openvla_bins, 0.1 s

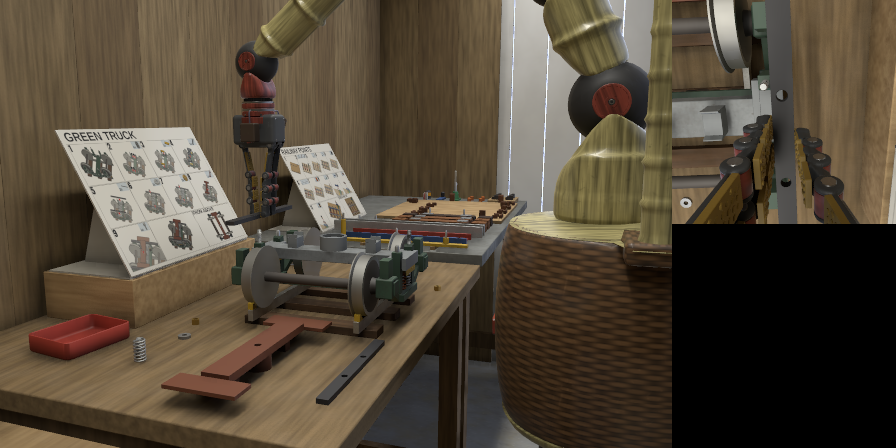R -149 -36 1265, 1 99 16, -93 -5 37, 17. Base. Camera 364, -1 -99 -16

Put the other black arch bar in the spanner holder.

118 140 136 128 128 128 18 128 128 128
